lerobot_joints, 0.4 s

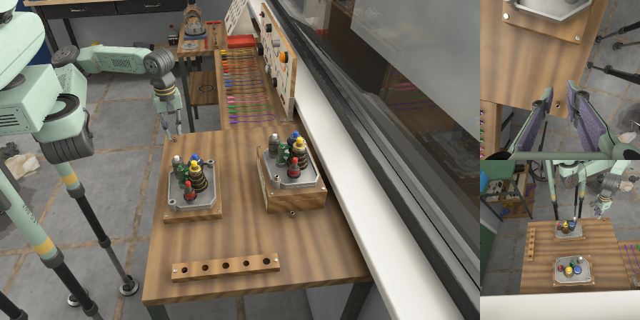R joints -103 100 70 136 69 96 42, 486 168 95, 0 0 -100, -98 -21 0, 24. Torso joints 618. Base. Camera 602 -745 708, 9 76 -65, 99 -15 -3
{"j1.pos": -103.1, "j2.pos": 99.6, "j3.pos": 70.2, "j4.pos": 136.2, "j5.pos": 68.8, "j6.pos": 96.2, "j7.pos": 42.2, "grip.pos": 20, "t1.pos": 618.4, "forward.pos": 0.0, "left.pos": 0.0, "turn_left.pos": 0.0}

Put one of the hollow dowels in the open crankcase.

{"j1.pos": -109.3, "j2.pos": 95.7, "j3.pos": 77.3, "j4.pos": 132.6, "j5.pos": 77.3, "j6.pos": 95.4, "j7.pos": 53.6, "grip.pos": 20, "t1.pos": 618.4, "forward.pos": -0.1, "left.pos": 0.0, "turn_left.pos": 0.0}
